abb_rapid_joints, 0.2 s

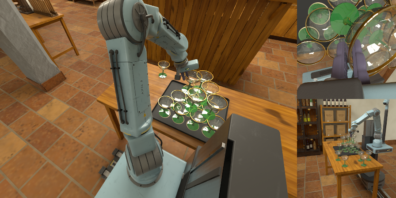R joints 41 25 -52 113 -16 51 -30, 60 -450 249, -37 -13 -92, -86 -32 39, 8. Torso joints 462. Base. Camera -23 117 706, 31 -57 -76, -88 -48 0
MoveAbsJ [40.6,25.2,-51.9,113.0,-16.5,50.6,-30.0], vmax, fine, tool0;
g_MoveTo 7.9;
Set_torso [462.2];
Set_base [0.0,0.0,0.0];

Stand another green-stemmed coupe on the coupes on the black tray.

MoveAbsJ [41.2,25.1,-52.1,113.8,-16.4,49.5,-30.1], vmax, fine, tool0;
g_MoveTo 0.0;
